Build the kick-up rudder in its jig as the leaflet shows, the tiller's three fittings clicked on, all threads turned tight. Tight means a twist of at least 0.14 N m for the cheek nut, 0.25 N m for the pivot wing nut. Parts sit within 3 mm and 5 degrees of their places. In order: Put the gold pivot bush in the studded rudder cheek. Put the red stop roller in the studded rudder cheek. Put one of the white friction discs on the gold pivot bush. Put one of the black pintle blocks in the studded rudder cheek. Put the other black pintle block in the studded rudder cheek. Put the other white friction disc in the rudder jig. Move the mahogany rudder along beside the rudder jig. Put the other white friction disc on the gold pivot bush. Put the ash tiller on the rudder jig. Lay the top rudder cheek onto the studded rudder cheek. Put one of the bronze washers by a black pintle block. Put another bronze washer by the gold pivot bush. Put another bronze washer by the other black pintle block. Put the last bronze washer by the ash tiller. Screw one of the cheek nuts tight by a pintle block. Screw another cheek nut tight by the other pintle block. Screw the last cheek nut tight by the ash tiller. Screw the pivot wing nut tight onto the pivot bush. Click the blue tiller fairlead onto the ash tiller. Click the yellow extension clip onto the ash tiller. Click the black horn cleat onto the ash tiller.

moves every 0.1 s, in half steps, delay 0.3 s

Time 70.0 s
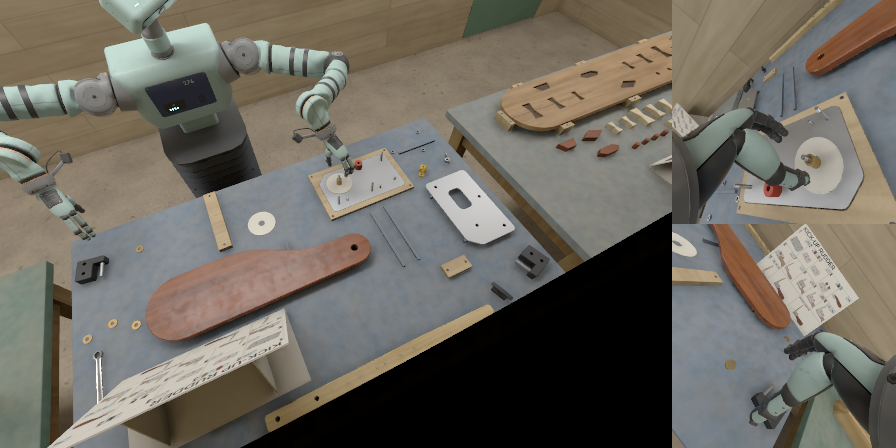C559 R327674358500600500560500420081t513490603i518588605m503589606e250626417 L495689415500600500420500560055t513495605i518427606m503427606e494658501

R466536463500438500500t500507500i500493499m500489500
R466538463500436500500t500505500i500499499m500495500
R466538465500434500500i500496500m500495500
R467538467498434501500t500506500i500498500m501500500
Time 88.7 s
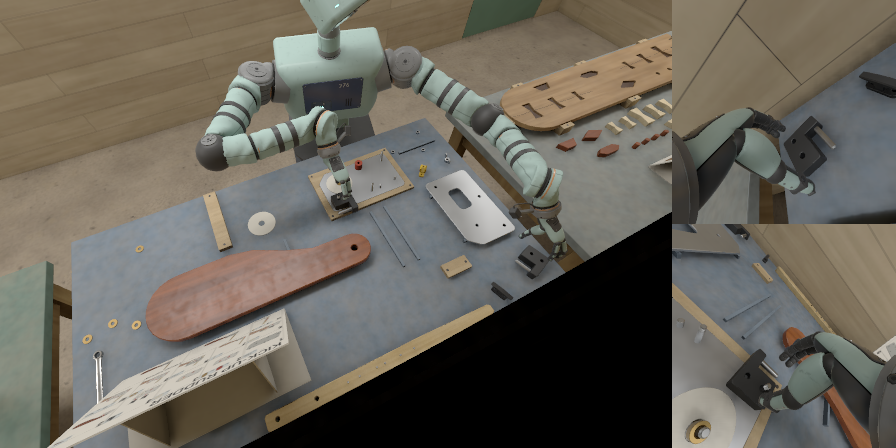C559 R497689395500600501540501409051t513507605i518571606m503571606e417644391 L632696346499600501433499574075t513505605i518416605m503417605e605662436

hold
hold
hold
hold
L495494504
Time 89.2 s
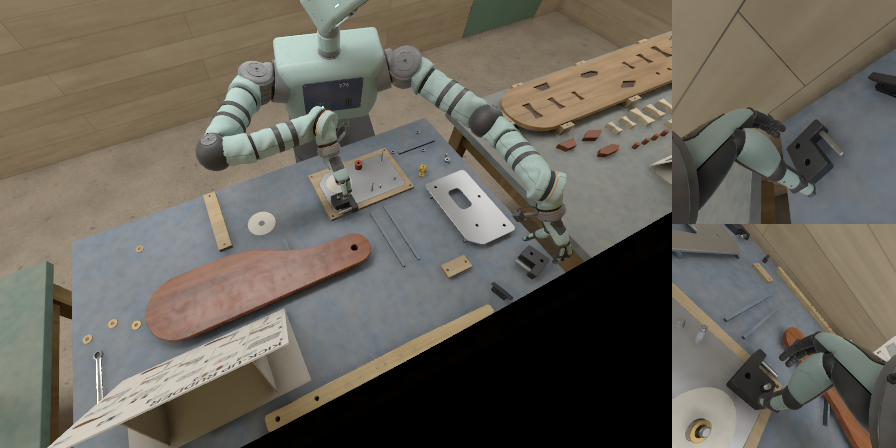C559 R497689395500600501540501409051t513507605i518571606m503571606e417644391 L633696345500600500433500574076t513505605i518416605m503417605e605662436

hold
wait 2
L499508498
L502522495
L502526495
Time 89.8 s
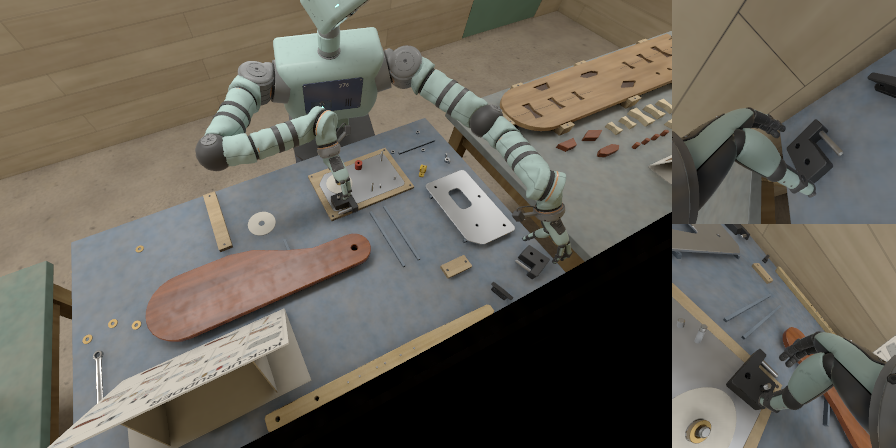C559 R497689395500600501540501409051t513507605i518571606m503571606e417644391 L633695345500600500432500574076t513505605i518416605m503417605e605662436

L499524498
L496520502
L497514503
L497510503
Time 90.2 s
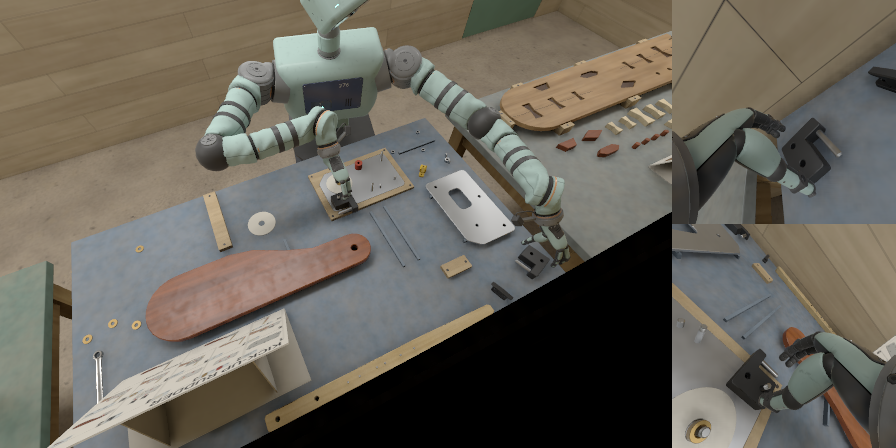C559 R497689395500600501540501409051t513507605i518571606m503571606e417644391 L634701344500600500433500574076t513505605i518416605m503417605e603664434

L497510503
hold
hold
L497496503
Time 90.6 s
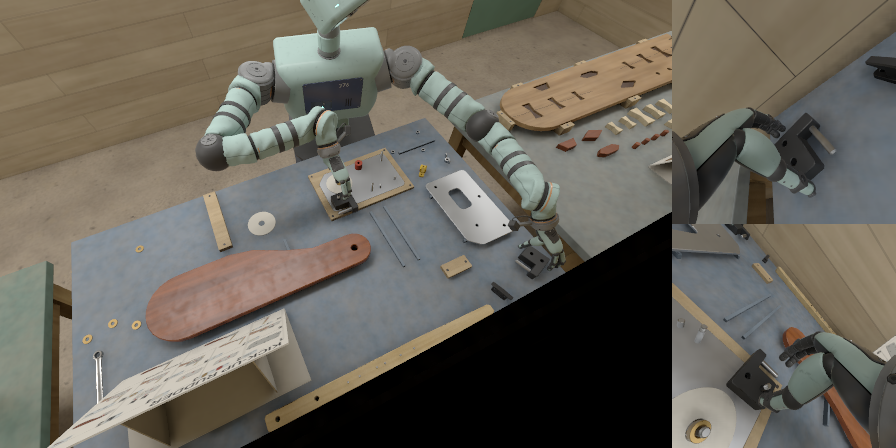C559 R497689395500600501541501409051t513507605i518571606m503571606e417644391 L634705344500600500432500574076t513505605i518416605m503417605e603666434

hold
Lt500498500i500503500m500503500
L497496503500498500500t500496500i500505500m500505500
Lm500505500
Lt500497500i500504500m500505501
Lt500497500i500504500m500505500
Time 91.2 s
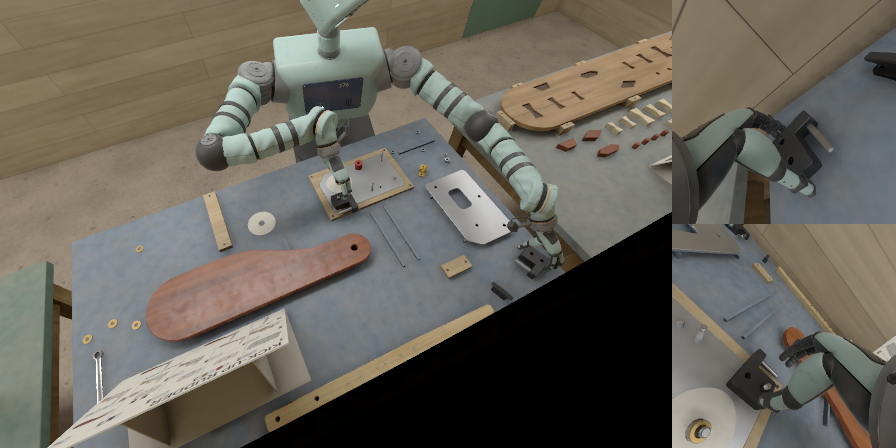C559 R497689395500600501540501409051t513507605i518571606m503571606e417644391 L634706344500600500432500574074t513504605i518418606m503418605e603666434

Lt500497500i500504500m500505500
Lt500497500i500504500m500499500
Lt500502500i500505500
Lt500496500i500502500m500502500
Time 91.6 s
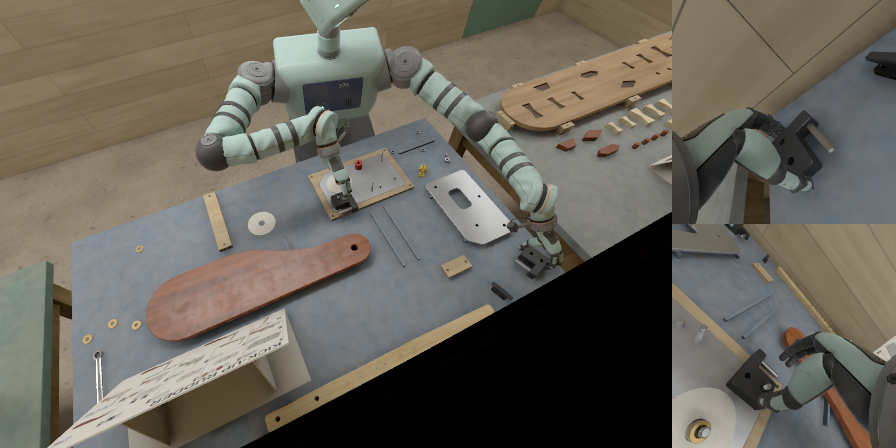C559 R497689395500600501540501409051t513507605i518571606m503571606e417644391 L634706344500600500432500573063t513500605i517424605m503424605e603666434

Lt500488500i500507500m500506499
Lt501478500i500511500m500509499
Lt501479500i500513500
L496494502t501478499i500514499m500509499
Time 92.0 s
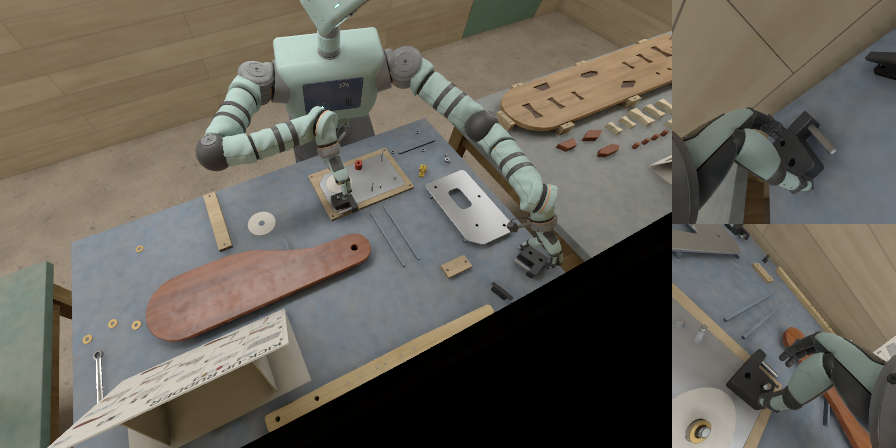C559 R497689395500600501540501409051t513507605i518571606m503571606e417644391 L634706344500600500432500573061t513499605i518425605m503425605e603666434

L496486502
L497480503
L497474503
L497472503
L497480503
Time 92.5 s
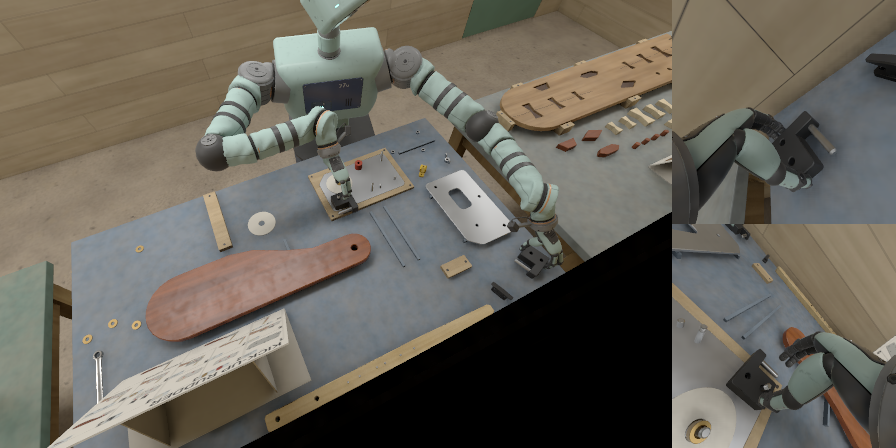C559 R497689395500600501540501409051t513507605i518571606m503571606e417644391 L634704344500600500432500573059t513498605i518426605m503426605e603665434

L497486503
L497470503
L497452503
L497464503
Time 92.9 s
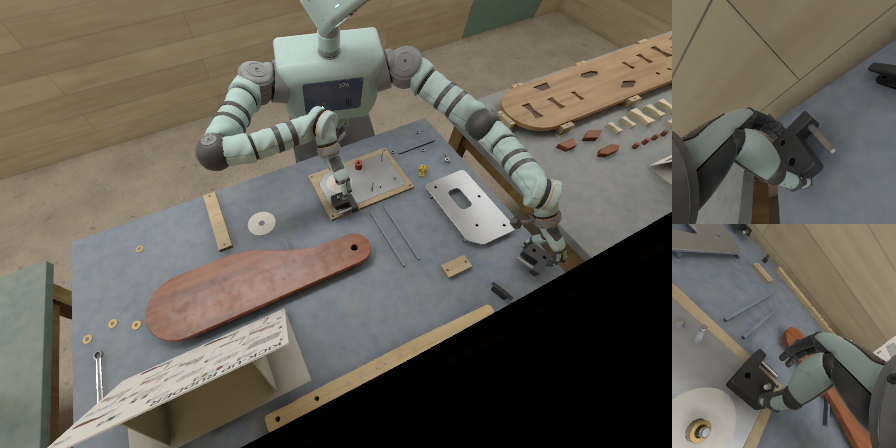C559 R497689395500600501540501409051t513507605i518571606m503571606e417644391 L634701344500600500432500573059t513498605i518426605m503426605e603664434

L496484502
hold
hold
hold
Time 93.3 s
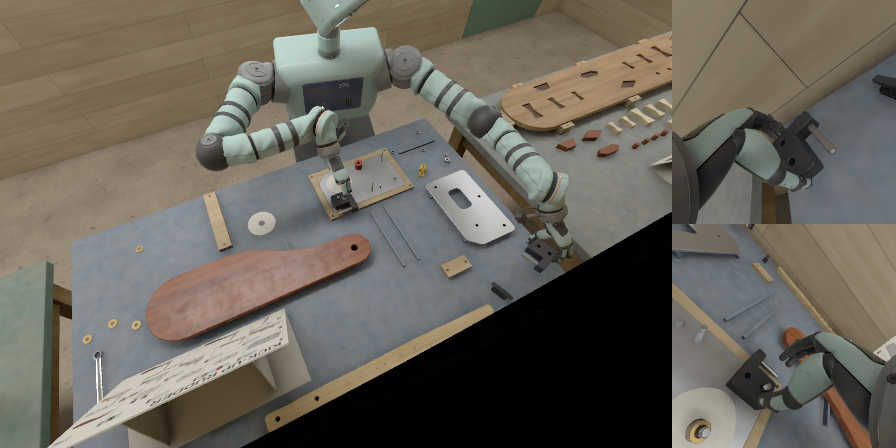C559 R497689395500600501540501409051t513507605i518571606m503571606e417644391 L634695344500600500432500573059t513498605i518426605m503426605e604661434

B500495502
B499487504
B499478507
B498470510
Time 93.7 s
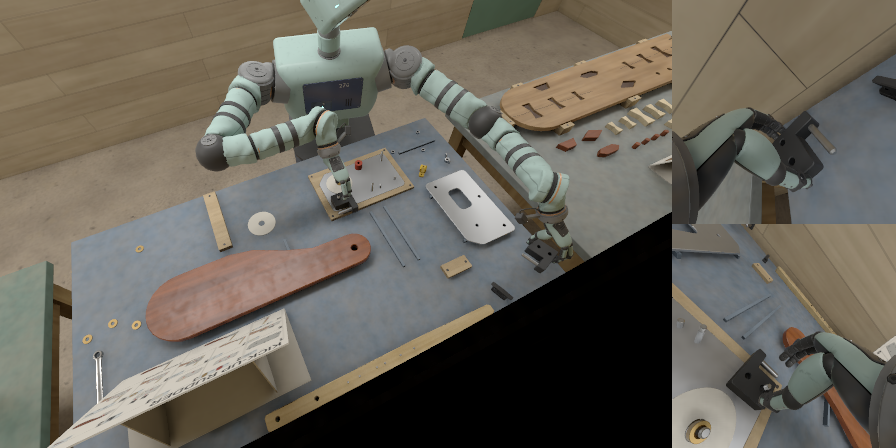C559 R497689395500600501541501409051t513507605i518571606m503571606e417644391 L634695344499600500432500573059t513498605i518426605m503426605e603661434

B498461513
B498454516
B498447518
B497442520
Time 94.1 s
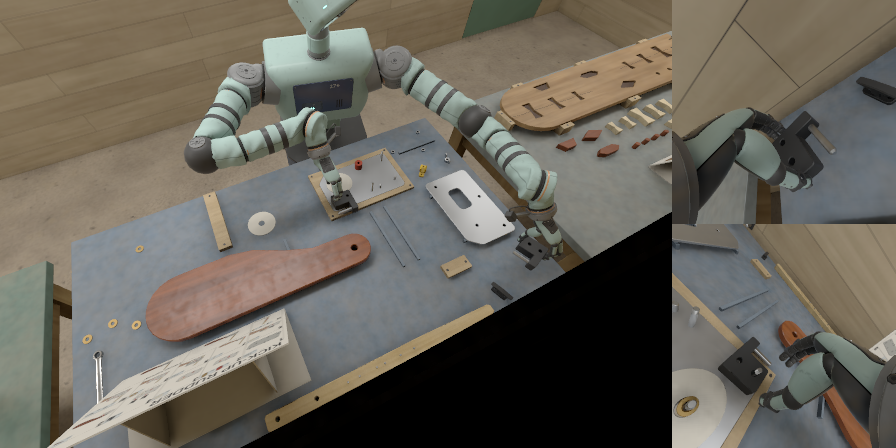C559 R487689394500600501543501410051t513507605i518571606m503571606e406644388 L625695347500600500430500571059t513498605i518426605m503426605e592661436

B497438521
B497435522
B497433523
B497432523
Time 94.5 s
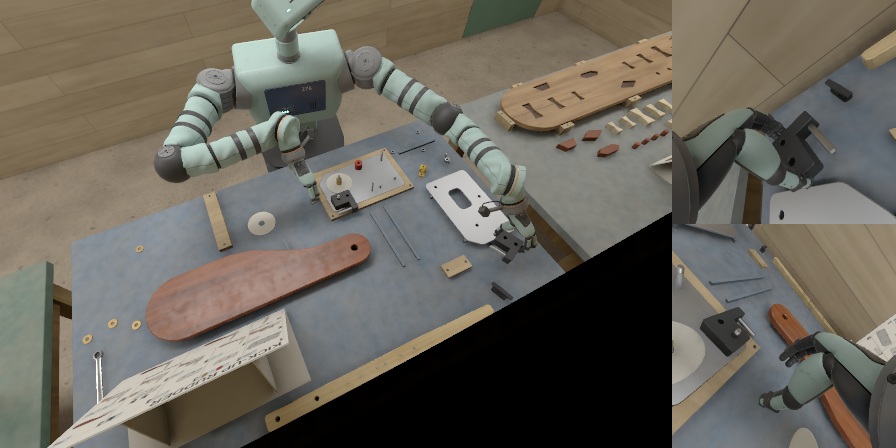C559 R468689391500600501549501413051t513507605i518571606m503571606e388644380 L609695352500600500425500567059t513498605i518426605m503426605e570661439

B497432523
B497435522
B497439521
B498443519
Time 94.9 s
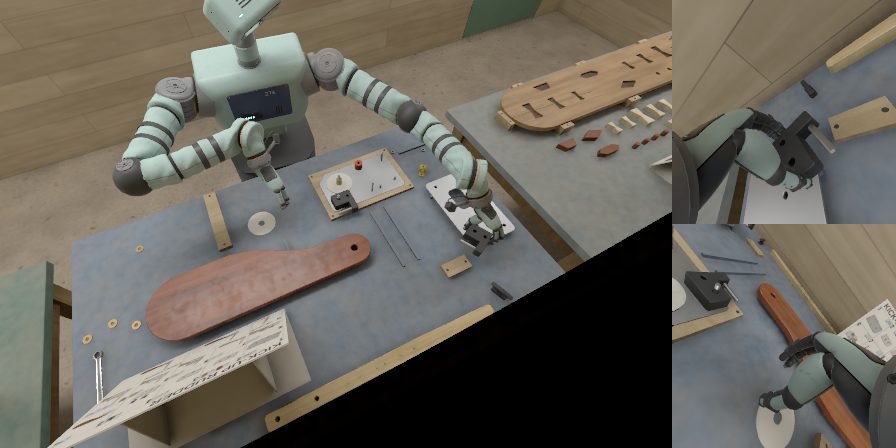C559 R446689386500600501555501416051t513507605i518571606m503571606e367644369 L589695358500600500421500561059t513498605i518426605m503426605e544661442

B498448517
B498454515
B498462513
B498471510
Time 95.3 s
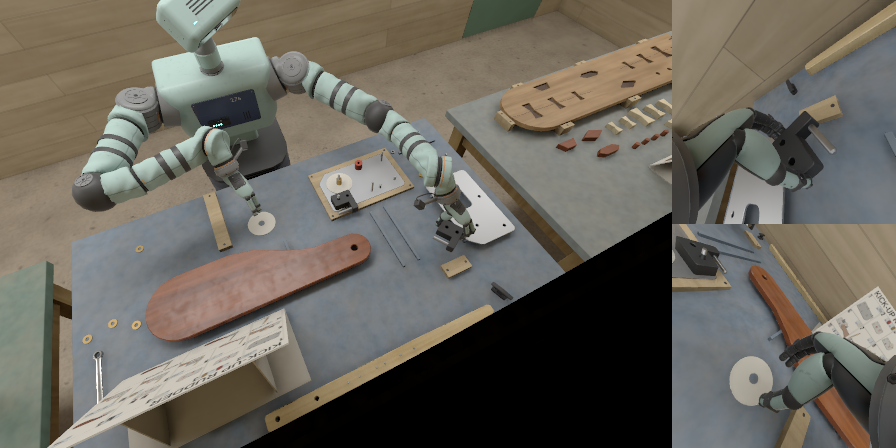C559 R426689381500600501560501420051t513507605i518571606m503571606e350644359 L571695361500600500417500556059t513498605i518426605m503426605e522661442

B499479507
B499488504
hold
hold
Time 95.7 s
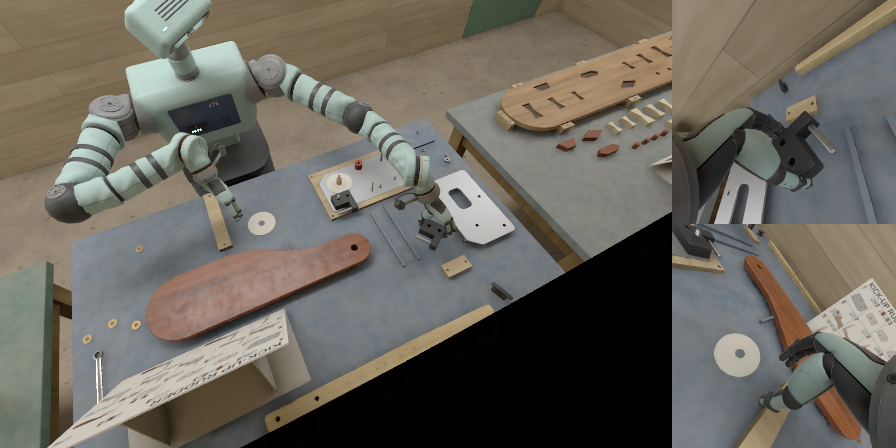C559 R416689377500600501563500422051t513507605i518571606m503571606e340644353 L561695362500600500415500553059t513498605i518426605m503426605e510661442

hold
hold
hold
L490468507500492500500
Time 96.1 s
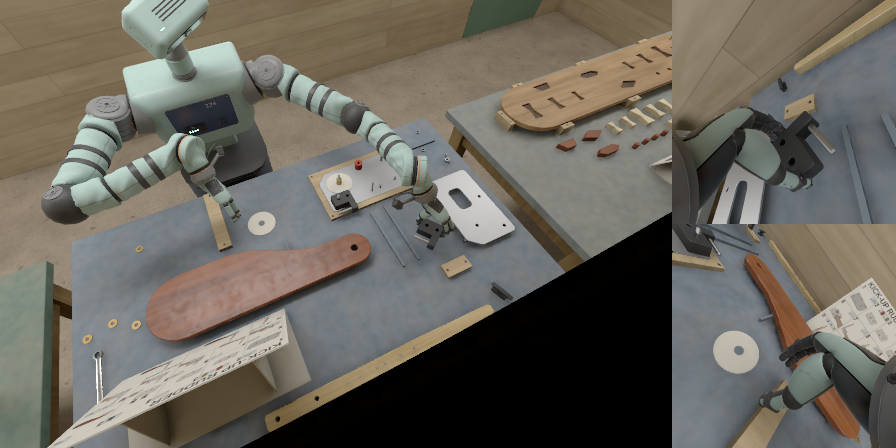C559 R416689377500600500563501422051t513507605i518571606m503571606e340644353 L562695362500600500415500553059t513498605i518426605m503426605e509661442

L485448516500484500500
L469448538500472500500
L450460564500458500500
L437474579500452500500
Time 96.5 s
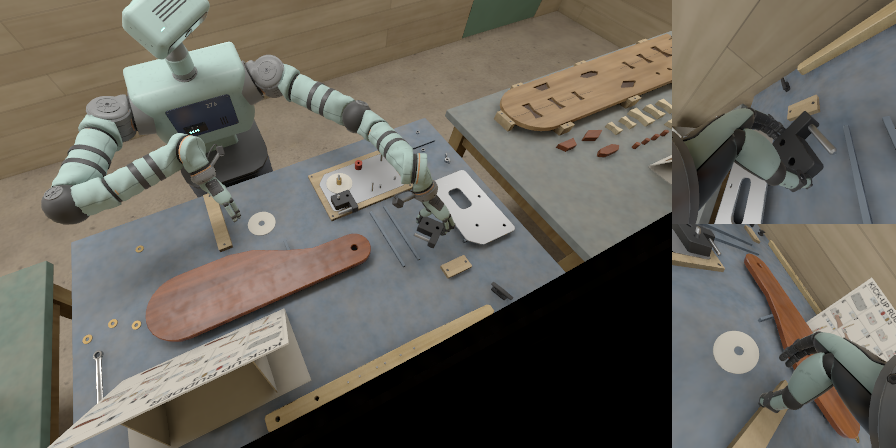C559 R416689377500600501563501422051t513507605i518571606m503571606e340644353 L560690364500600500412500548059t513498605i518426605m503426605e510660443

L435486584502452499500
L433494585503452501500e515494548
L433496583503452501500t499478499i499513500m501508500e516472545
L432494582503452501500e515436544
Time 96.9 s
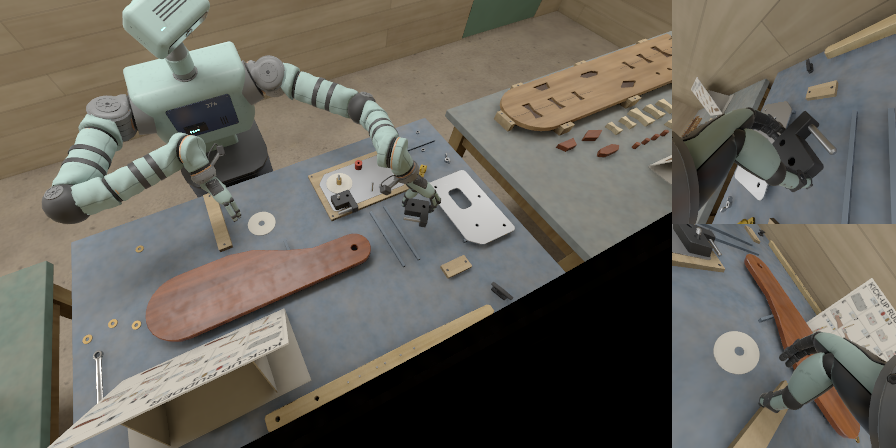C559 R416689377500600501563501422051t513507605i518571606m503571606e340644353 L548685379501600499401501516059t513498605i518426605m503426605e514662456

L437494579502454504500e511412539
L454496563502464504500e504426523
L468498541503476503500e499446507
L475498527503484503500t502479499e495436504
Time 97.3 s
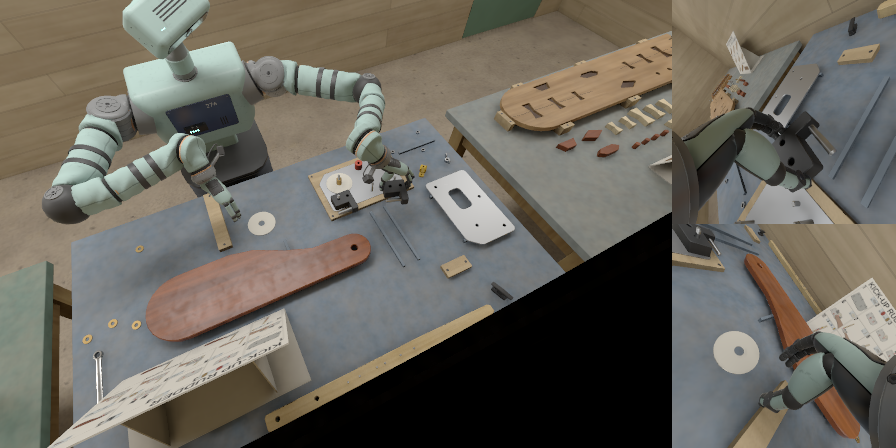C559 R416689377500600501563501422051t513507605i518571606m503571606e340644353 L534685397501600499402501481060t512498605i517426606m504426606e518649467

Re497504499 L476498524503486501500e488414499
L479504527501484502500e481412493
L484514523501484502500e481428487
L491514515501488502500e483448481
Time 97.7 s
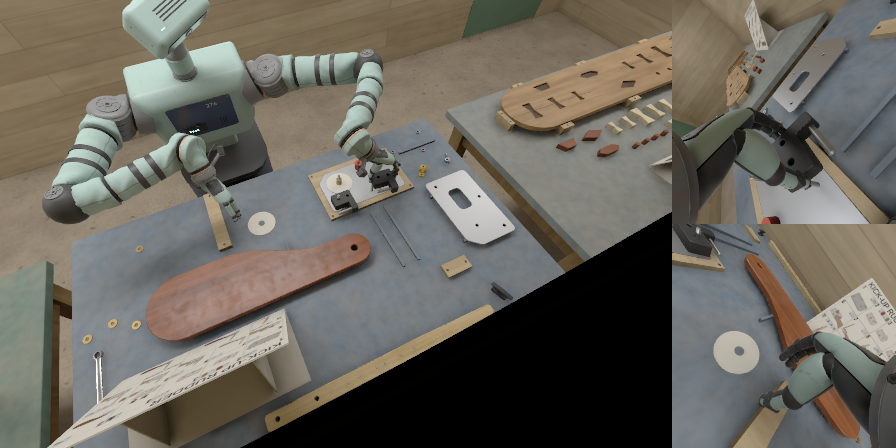C559 R416689377500600501563501422051t513507605i518571606m503571606e340644353 L527686404501600500406501466060t513498605i517426606m504426606e517633470

L497506508e489472485
L498498505500498500500e494486492
L497496503
hold
